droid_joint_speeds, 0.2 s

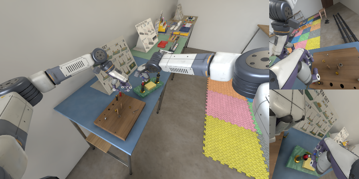R joints 102 5 -118 68 80 -36 30, 689 73 906, 19 -10 -98, 72 69 7, 0, tips 18 36 106, 19 52 108, 6 45 63, -10 43 56, -22 42 51. L joints 75 47 -72 86 111 -74 -43, 548 177 908, -16 -3 -99, -17 98 0, 13, tips 18 -27 106, 18 -66 108, 7 -44 74, -10 -40 66, -21 -39 59. Torso joints 631. Head 12 44. Camera 131 17 1347, 71 15 -69, 20 -98 0

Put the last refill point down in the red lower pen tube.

[-0.02, 0.00, -0.01, 0.00, -0.03, 0.02, 0.02, 1.00, 0.000, 0.000, 0.000, 0.000, 0.000, 0.000, 0.000, 0.000, 0.000, 0.000, 0.000, 0.000, 0.000, 0.000, 0.000, -0.13, 0.20, -0.08, 0.50, 0.06, -0.01, -0.46, 0.86, 0.000, 0.000, 0.000, 0.000, 0.000, 0.000, 0.000, 0.000, 0.000, 0.000, 0.000, 0.000, 0.000, 0.000, 0.000, 0.006, 0.00, 0.00]
